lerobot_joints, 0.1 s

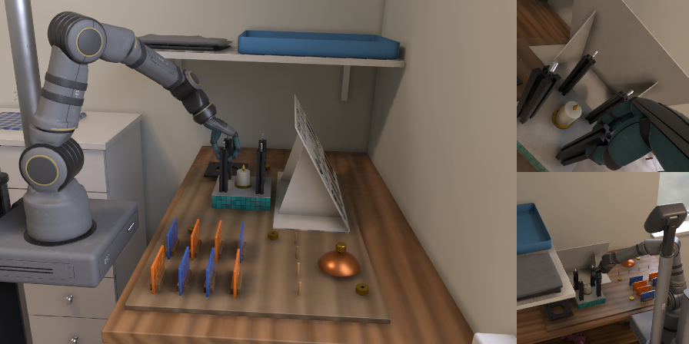R joints -5 10 49 114 -51 45 82, 383 291 954, -2 2 -100, 100 4 -2, 15, tips 13 25 104, 20 53 105, 5 53 105. Torso joints 495. Base. Camera 544 -898 1344, -5 94 -34, 100 7 3
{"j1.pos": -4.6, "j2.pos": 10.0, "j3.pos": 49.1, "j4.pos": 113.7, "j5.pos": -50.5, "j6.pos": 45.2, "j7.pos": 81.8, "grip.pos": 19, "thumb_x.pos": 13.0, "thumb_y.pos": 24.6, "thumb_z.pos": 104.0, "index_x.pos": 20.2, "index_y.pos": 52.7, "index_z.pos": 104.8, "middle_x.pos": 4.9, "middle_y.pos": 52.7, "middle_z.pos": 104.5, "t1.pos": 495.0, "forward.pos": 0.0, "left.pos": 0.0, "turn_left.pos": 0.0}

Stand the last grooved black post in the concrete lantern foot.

{"j1.pos": -4.7, "j2.pos": 10.3, "j3.pos": 49.0, "j4.pos": 113.7, "j5.pos": -50.8, "j6.pos": 45.1, "j7.pos": 82.1, "grip.pos": 3, "thumb_x.pos": 13.8, "thumb_y.pos": 24.6, "thumb_z.pos": 104.0, "index_x.pos": 20.2, "index_y.pos": 51.7, "index_z.pos": 104.8, "middle_x.pos": 4.9, "middle_y.pos": 51.7, "middle_z.pos": 104.5, "t1.pos": 495.0, "forward.pos": 0.0, "left.pos": 0.0, "turn_left.pos": 0.0}
